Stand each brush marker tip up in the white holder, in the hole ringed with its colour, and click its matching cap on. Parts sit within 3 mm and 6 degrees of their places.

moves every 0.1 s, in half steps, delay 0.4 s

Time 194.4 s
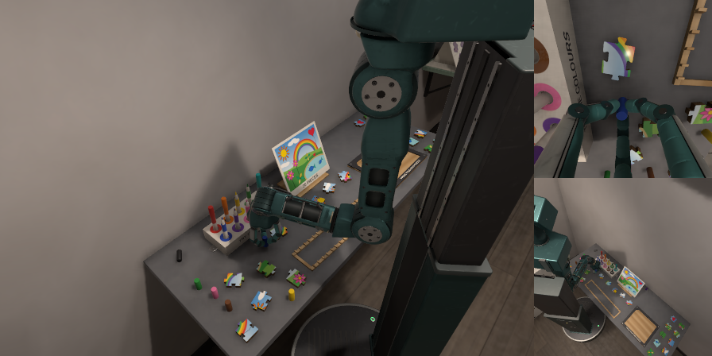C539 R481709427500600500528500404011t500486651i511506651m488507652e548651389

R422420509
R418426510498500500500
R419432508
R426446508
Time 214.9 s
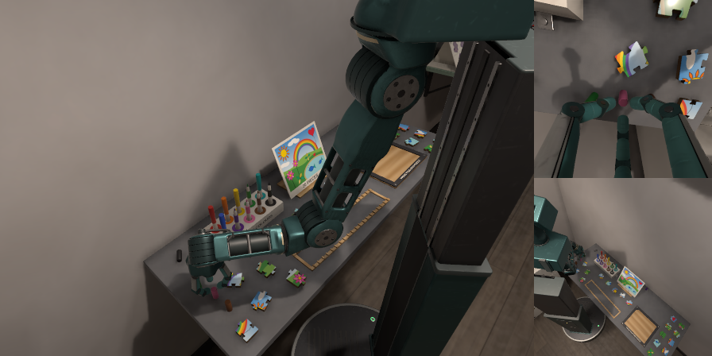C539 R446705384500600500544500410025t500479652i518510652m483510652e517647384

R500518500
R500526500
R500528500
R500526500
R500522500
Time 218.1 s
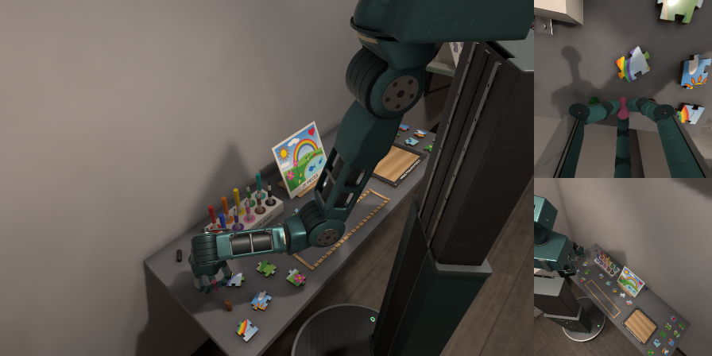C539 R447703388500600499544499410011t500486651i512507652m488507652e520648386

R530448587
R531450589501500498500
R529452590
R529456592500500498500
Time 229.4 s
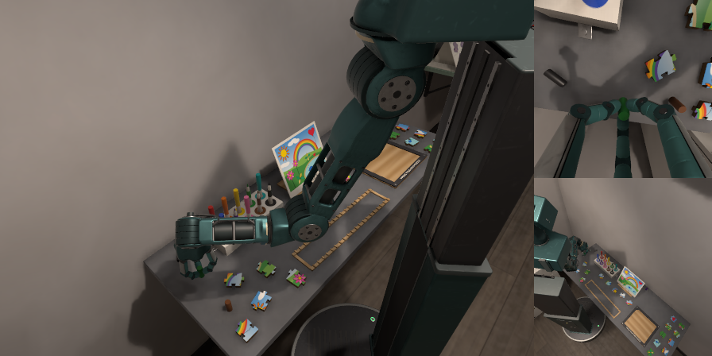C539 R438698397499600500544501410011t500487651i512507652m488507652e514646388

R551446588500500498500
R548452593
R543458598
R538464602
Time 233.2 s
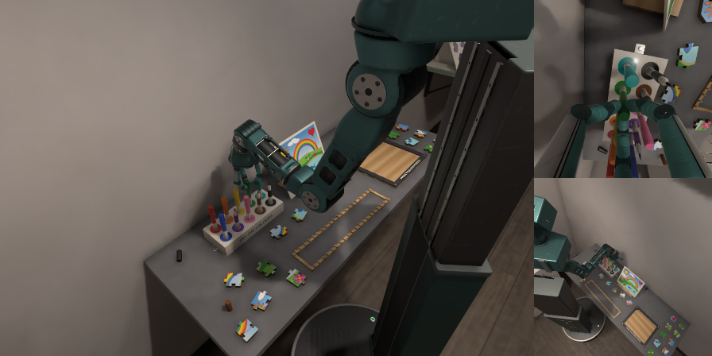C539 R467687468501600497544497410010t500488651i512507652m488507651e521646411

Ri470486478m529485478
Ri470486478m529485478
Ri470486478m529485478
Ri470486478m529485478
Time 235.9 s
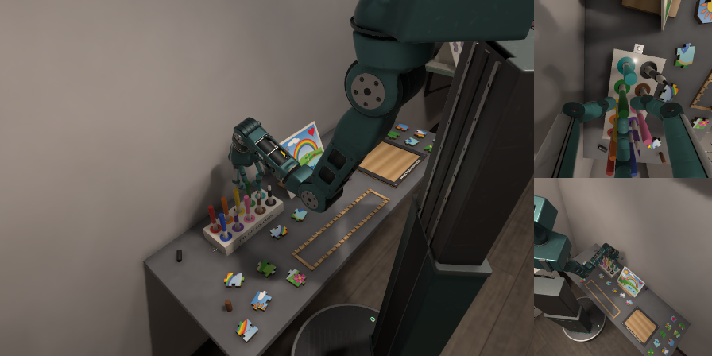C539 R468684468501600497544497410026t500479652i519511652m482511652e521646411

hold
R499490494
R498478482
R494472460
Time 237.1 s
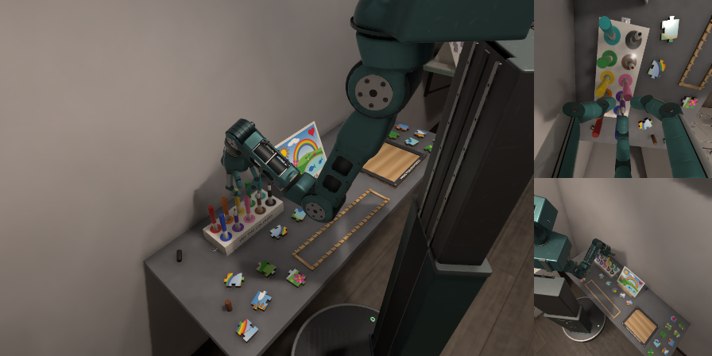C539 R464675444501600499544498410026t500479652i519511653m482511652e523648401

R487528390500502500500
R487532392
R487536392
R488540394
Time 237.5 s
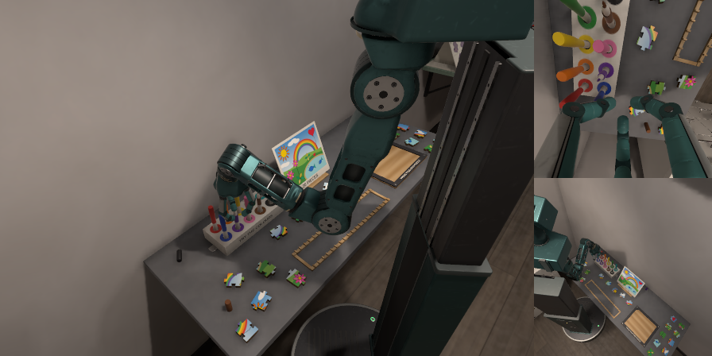C539 R462679421501600499544498410026t500479652i519511653m482511652e527650394

R487544398
R487550400500500502500
R487554406
R491554422
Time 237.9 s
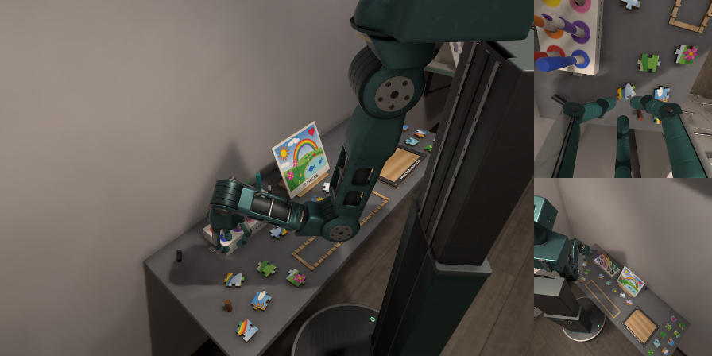C539 R459686398501600500543499410026t500479652i519511653m482511652e528650389

R494552442
R496546466
R497534486
R500518498
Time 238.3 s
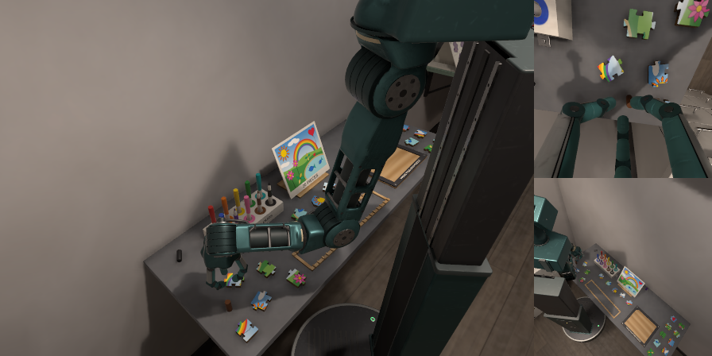C539 R457697379500600501543500410026t500479652i519511653m482511652e526649385

R500506500
hold
R502500500
hold
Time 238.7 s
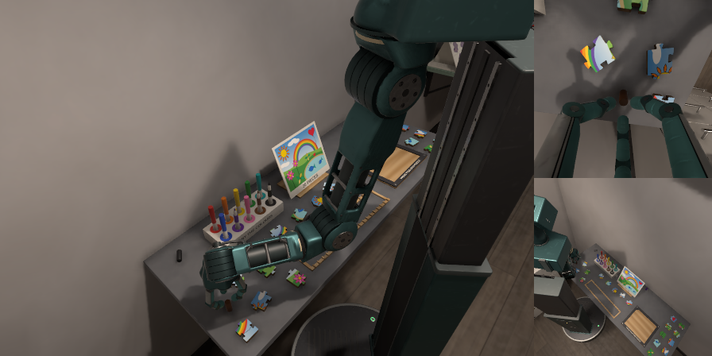C539 R456705374500600500543500410026t500479652i519511653m482511652e525649383

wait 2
R500508500
R500518498502498500500
R500526498
R500528498
R500528500
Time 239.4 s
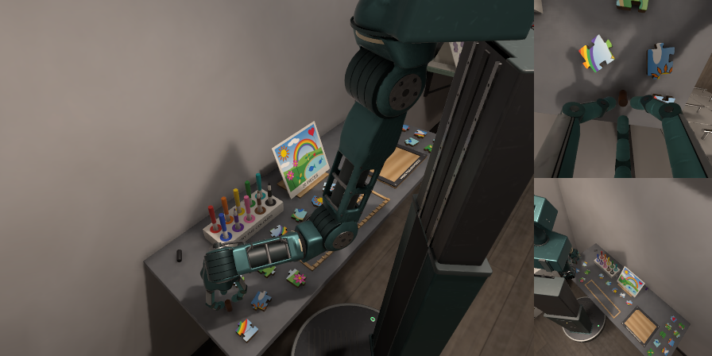C539 R456705374500600500544500410026t500479652i519511653m482511652e525649383

R500522500
R500512500
hold
hold
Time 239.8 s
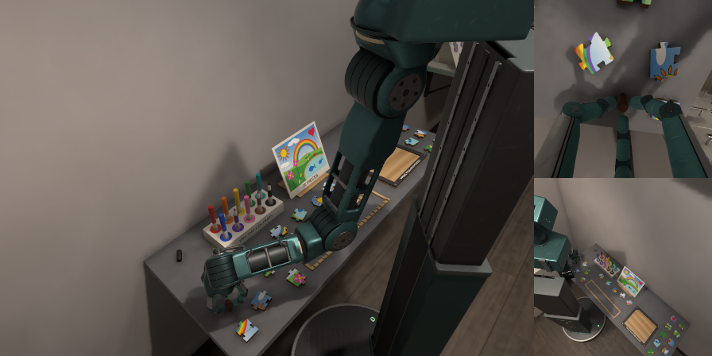C539 R456710374501600501544500410026t500479652i519511653m482511652e525649383

Rt500503500i497498500m502499500
Rt500505500i495497500m504498500
Rm504498500
Rt500505500i495497499m504497500
Rt500505500i495497499m504497500
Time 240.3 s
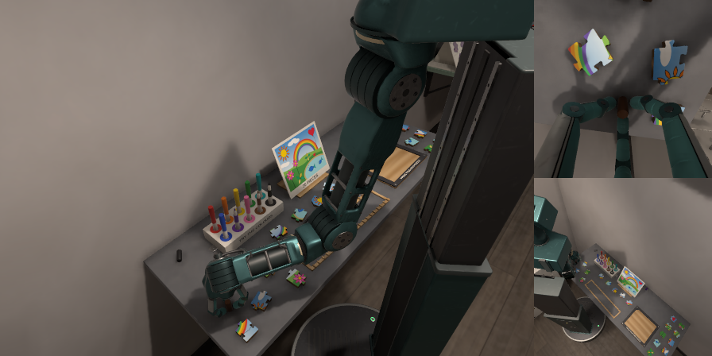C539 R456713374500600501544500410025t500479652i518510653m482510652e525649383

Rt500503500i497498500m504497500
Rt500499500i499500500m502499500
Rt500506497i491495495m508496496
Rt500513493i484491490m514492491
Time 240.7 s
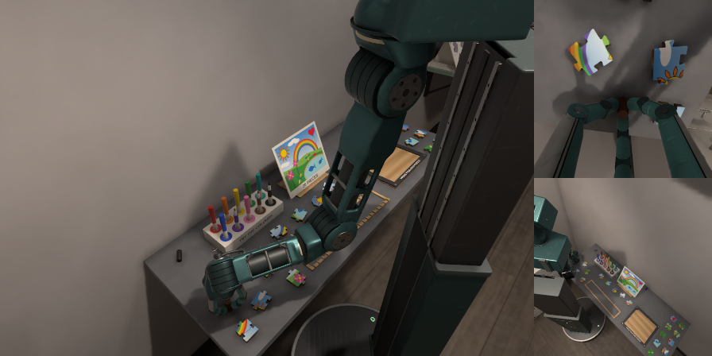C539 R456713374500600501544500410015t500485653i513508653m486508653e525649383

Rm514492491
hold
hold
R500488500m512493493
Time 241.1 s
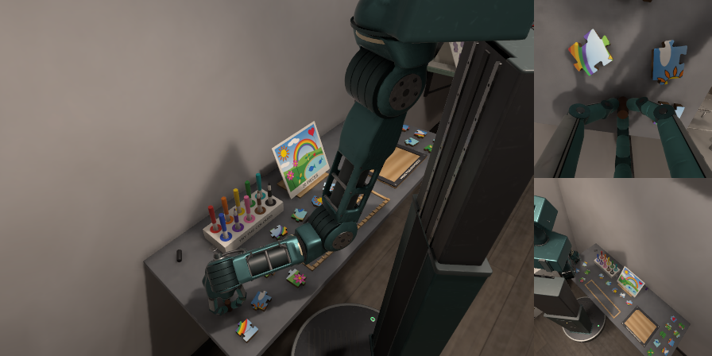C539 R456713374500600501544500410012t500485652i512507653m488507652e525649383

R501474504
R505458519
R510448539
R516442562
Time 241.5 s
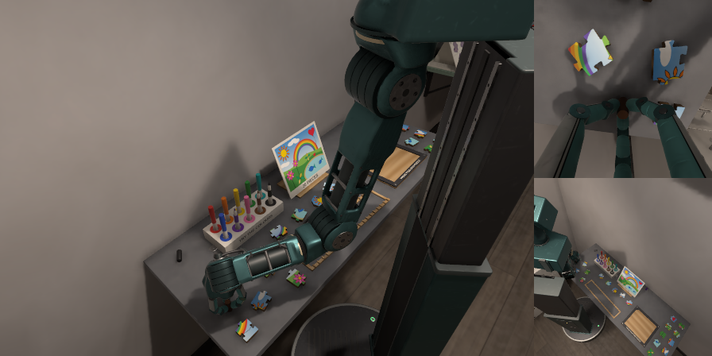C539 R456712374500600501544500410011t500486652i512507652m489507652e525649383

R520442580t500513494i484490490m514492492
R523446591500500500500t500515492i482488488m516491490
R522450596t500516491i480487486m518490488
R522452597i480487486
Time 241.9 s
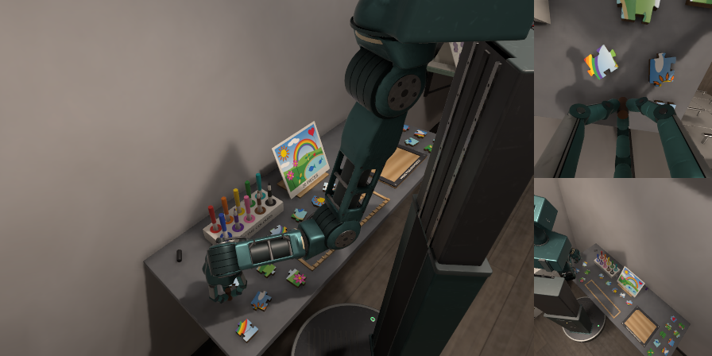C539 R458702381500600500544500410011t500486652i512507652m489507652e528650386

R522454597i480487487
R525456599t500516492i480487487m517490489
R525458599i480487487
R523458599i480487487
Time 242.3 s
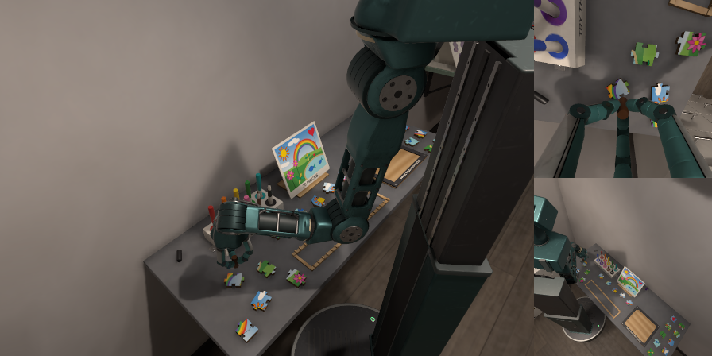C539 R463691401500600500544500410011t500486652i512507652m489506652e534651390

R523460601i480487487
R523464601i481487487
R523466601t500515492i482488488m515491490
R523468601t500513493i484489490m513492492
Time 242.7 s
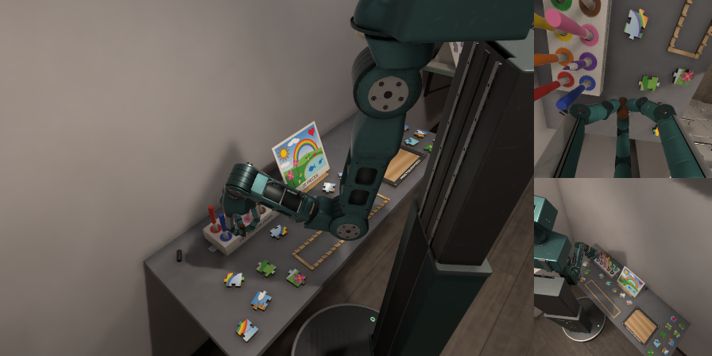C539 R468682422500600500544500410011t500486652i512507652m489506651e534651392

R525474601t500511494i486490491m511493493
R522488589i486490491
R518502574i486490491
R509516545i486490491
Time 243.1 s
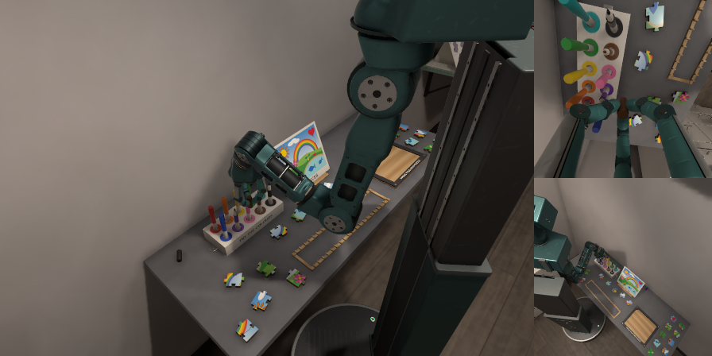C539 R473674443500600500544500410011t500486652i512507652m489506652e530650398

R505522519i487490492m512493494
R500516502i487489492
Ri487489492
R500502498i487489491m512493493
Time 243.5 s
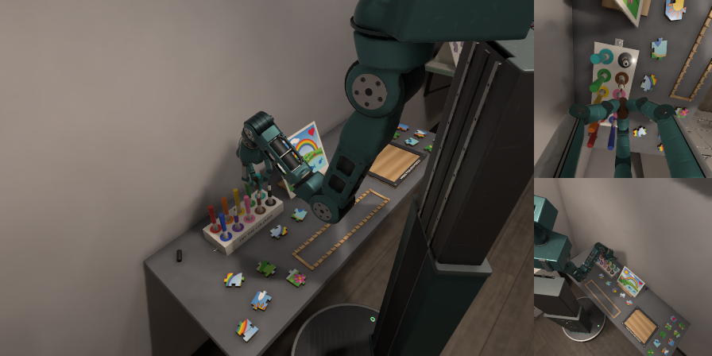C539 R477674458500600500544500410011t500486652i512507652m488507652e527649404

Ri486489491
Ri486489491
Ri486489491
Ri487489491
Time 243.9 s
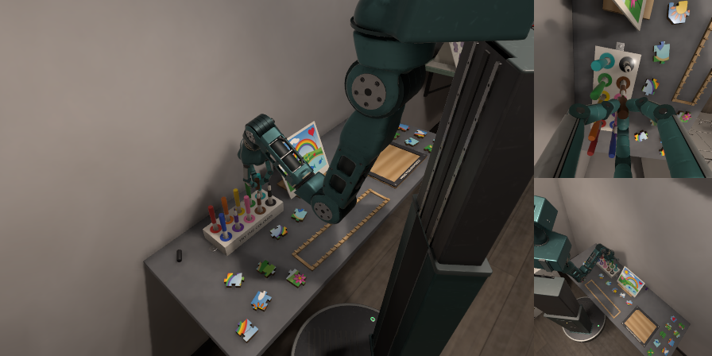C539 R477676459500600500544500410011t500486652i512507652m488507652e528649404

Ri487489491
Rt501514493i484487489m514491491
R500510500t501517491i480485486m518489488
R500520500498500499500i480485485m518489488
R500526498i480485485m518489488
R500528498t501517491i480485485m518489488
R500530500t501517491i480485485
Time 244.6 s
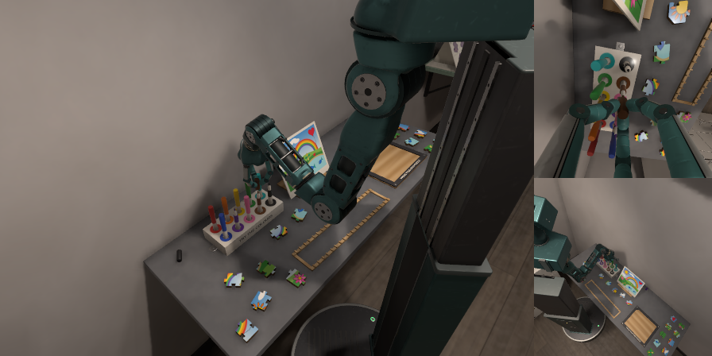C539 R477677459500600501544500410011t500486652i512507652m489507652e529649403

R500528500t501517491i480485486
R500526500t501517491i480484486
R500524500t501517491i480484486
R500516500t501517491i480484486
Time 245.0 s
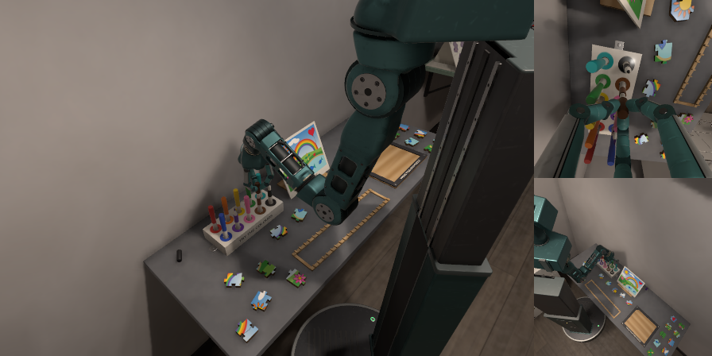C539 R477682458501600499544499410011t500486652i512507652m489506651e530649402

Rt501518490i479483484m519488487
R501500498t501521488i476482481m522487485
R500492498t501523487i474481479m524485483
R500490500t501524486i473480477m525485481
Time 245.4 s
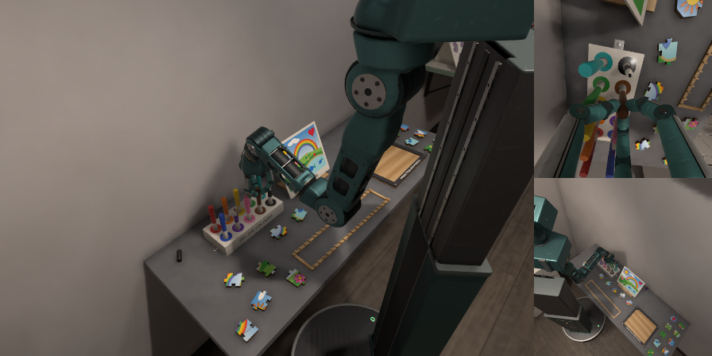C539 R476687459500600500544500410010t500486652i512507652m489506651e531650401

R498490500t501519490i479483484m519488488
R500492500t501517491i480484485m517489489
Rt501517491i480484485m517489489
Rt501517491i480483485m517489489
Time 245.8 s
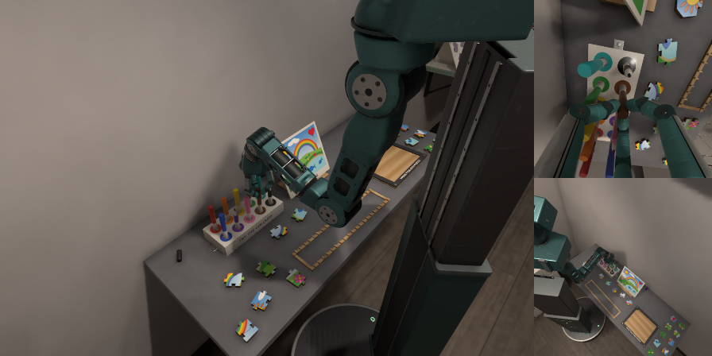C539 R477686458501600499544499410010t500486652i512507652m489506651e531650401

Rt501518491i481483485m517489489
Rt501518491i481483485m517489489
Rt501518491i481483485m517489489
Rt501518490i480483485m517489489
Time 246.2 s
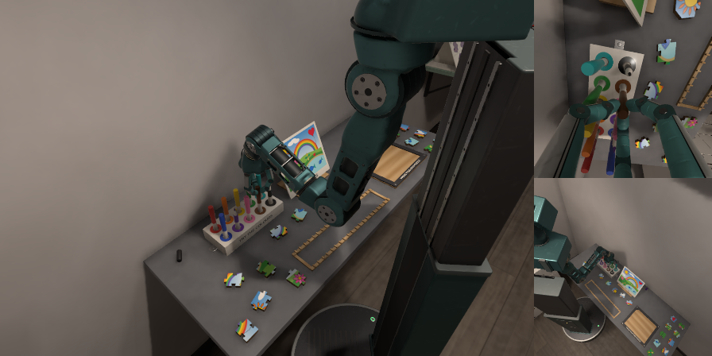C539 R477685458501600500544499410010t500486652i512507652m489506652e530650402

Rt501518490i480483485m517489489
R502502500t501518490i480483485m517489489
R500506500t501518490i480483485m517489489
R500512500t501514493i485488489m513492492
Rt500505498i495495497m505497498
Rt500499500i501500500m499500500
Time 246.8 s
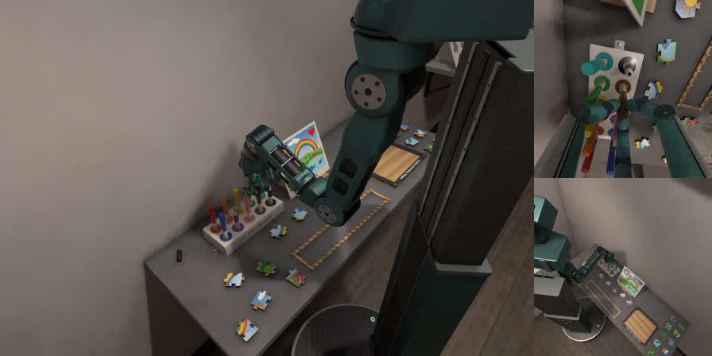C539 R477685459501600500544499410010t500486652i512507652m489506652e530650402

hold
Rt500498500i501501500m499501500
Rt500498499i501501499m498501499
Rt500495500i504502500m495503500
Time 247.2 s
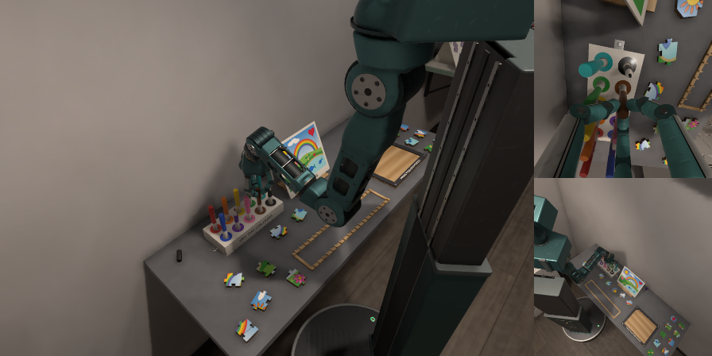C539 R477686459501600499544499410014t500485653i514508653m488507652e531650401

Rt500495500i504502500
Rt500497500
Rt500499500
hold
R500494500
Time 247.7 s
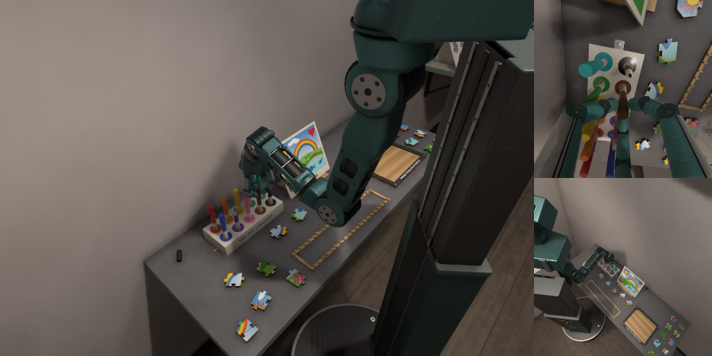C539 R477686459501600499544499410022t500480652i517510652m484509652e531650401

R500486500
R500476500
R500470500
R500478500
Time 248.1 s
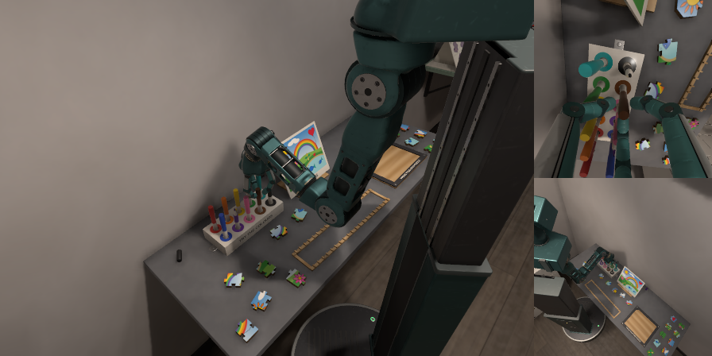C539 R477686459501600499544499410025t500479652i518510652m482510652e531650401

hold
hold
hold
R500496500497506505500m499501500
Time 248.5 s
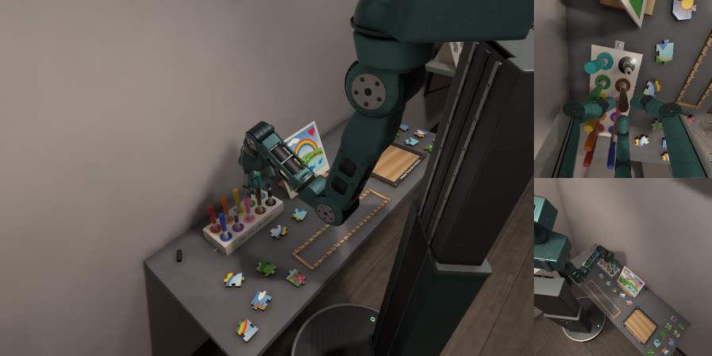C539 R477681459501600500544499410025t500479652i518510652m482510652e529649403

R500492500495514512500
R498488500490522519500
R498484499487526524500
R493478498485534531500
R487472497480540536500
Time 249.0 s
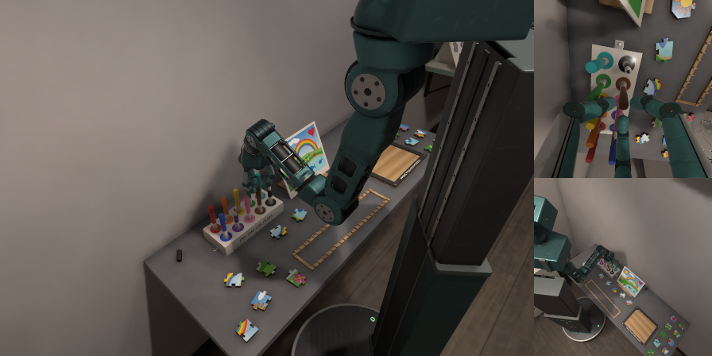C539 R476680458497600498540499408026t500479652i518510652m482511652e530649403

R480468495477544541500
R475466492477546541500
R468466489477546539500
R464466486475544539500
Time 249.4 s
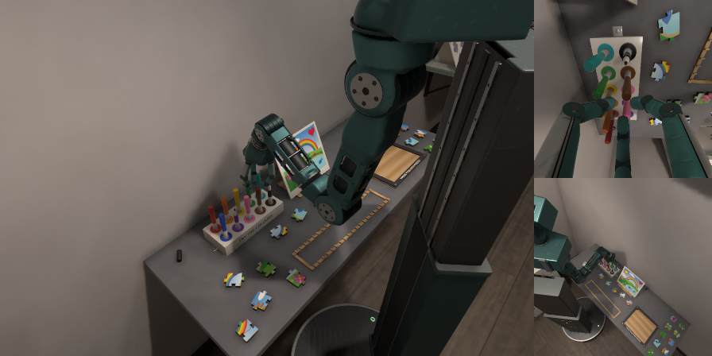C539 R474676458474596490518495402026t500479652i518510652m481511652e532650403

R461468483472544538500
R458472482472544538500
R454474481472546538500
R453478479472546538500
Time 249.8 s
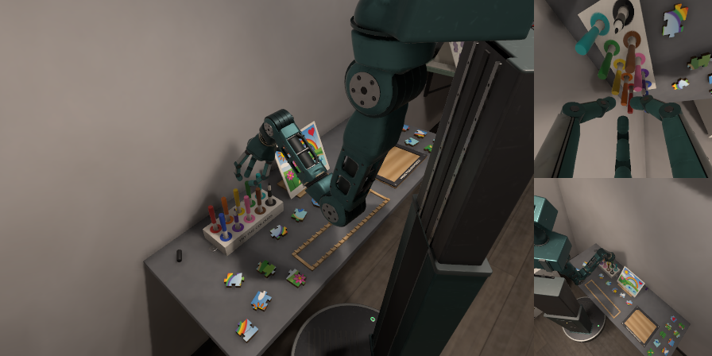C539 R467668456444582488489479403026t500479652i518510652m481511652e534650401

R452482475470544538500
R450486473470544536500
R448492474468544537500
R448496472468546537500
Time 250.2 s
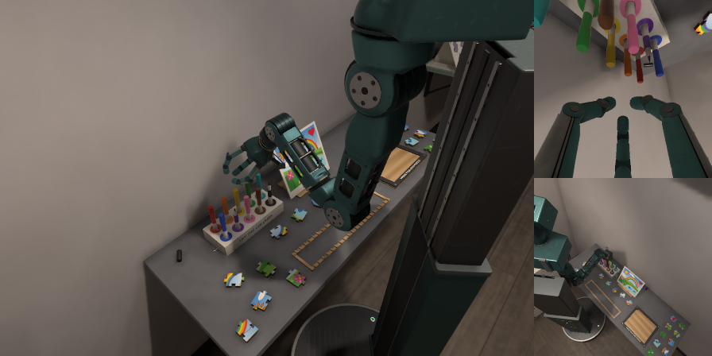C539 R457662452422562496468455417026t500479652i518510652m481511652e536651397

R449504469468546535500
R449508468465544533500
R451514469465544533500
R451518467465544533500
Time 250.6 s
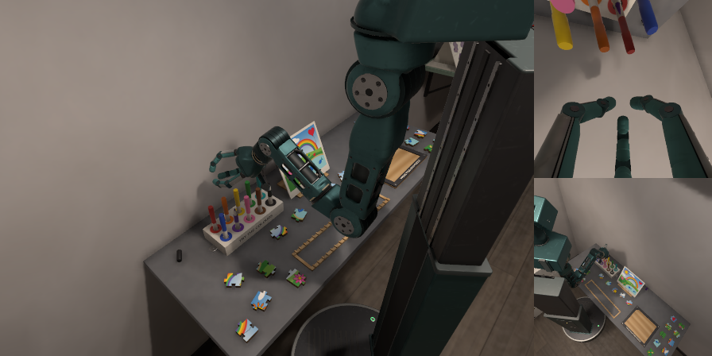C539 R446660447409540512461429441026t500479652i518510652m481511652e540651393

R452526467465544532500
R452530467463544532500
R454536466460544531500
R456538466460544529500
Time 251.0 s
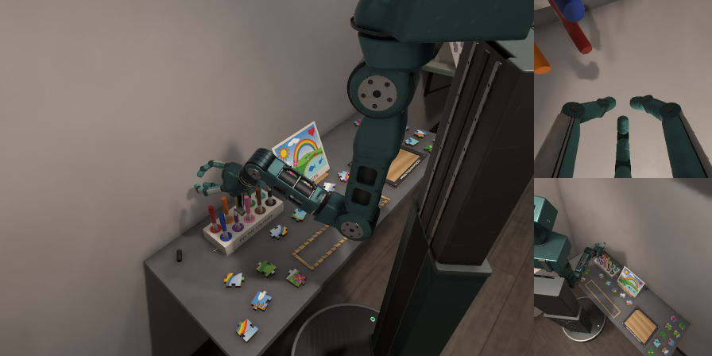C539 R436662440409524534466410473026t500479652i518510652m481511652e540651392

R461544467462544528500
R461548467461544526500
R465552468459544527500
R467552469457544525500
